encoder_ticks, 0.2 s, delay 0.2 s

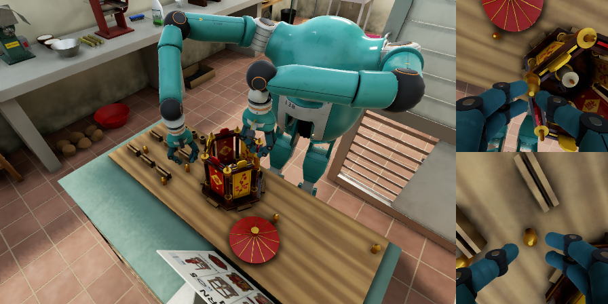R joints 105 67 -120 92 -68 55 71, 480 -316 80, -5 3 -100, -79 61 6, 28, tips 0 -23 145, 12 22 146, -12 22 147. L joints 109 30 -75 81 -79 92 -9, 462 -31 255, -1 1 -100, 13 -99 -1, 7, tips 0 12 146, 12 -12 147, -12 -13 147. Torso joints 476. Base. Camera 960 189 776, -60 -39 -70, -52 85 -2
3247,2812,682,3095,1275,2671,2853,28,0,-23,145,12,22,146,-12,22,147,3283,2391,1192,2969,1154,3096,1951,7,0,12,146,12,-12,147,-12,-13,147,476,0,0,2048

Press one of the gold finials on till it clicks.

3247,2812,682,3094,1275,2671,2853,29,0,-23,145,12,22,146,-12,22,146,3272,2390,1188,2975,1146,3085,1952,0,0,5,146,12,-5,147,-12,-5,147,476,0,0,2048
